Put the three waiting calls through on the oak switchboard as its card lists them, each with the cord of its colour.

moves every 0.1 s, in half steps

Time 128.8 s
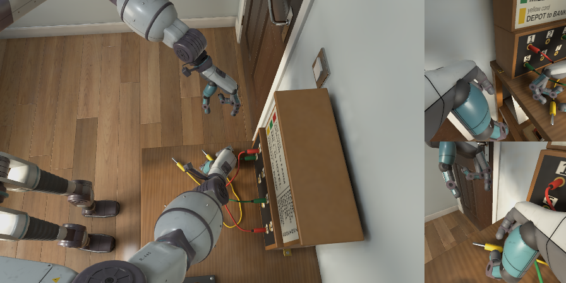C568 R506770338469588537578501563014t524534633i526583635m509554593e463641233 L513751379496589455400500509047t522488653i521396654m509446593e394674464

R500518500e500522496
R499512498e501514497
Re501510497
Rt499499501
hold
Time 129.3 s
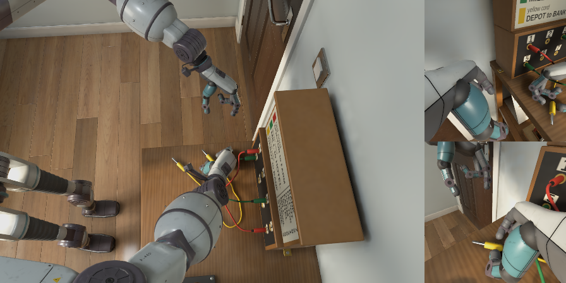C568 R506771338469588537578500563014t525534632i526583635m509554593e463642233 L513752379496589455400500509047t522488653i521396654m509446593e394674464

Rt499500501i500499501
R498510501t499503501i500496501
Rt499504501
R498508501i500495501
R500504500i501495500
Ri501495500
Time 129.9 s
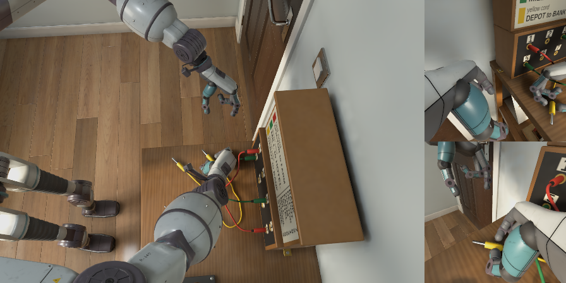C568 R506771338469588537578501563008t525537633i526577635m509554593e463642233 L513752379496589455400500509047t522488653i521396654m509446593e394674464

Rt499502500i501495500
Rt499503500i500495500
Rt499503500i500495500
Rt499504500i501495500
Rt499499500i500498500
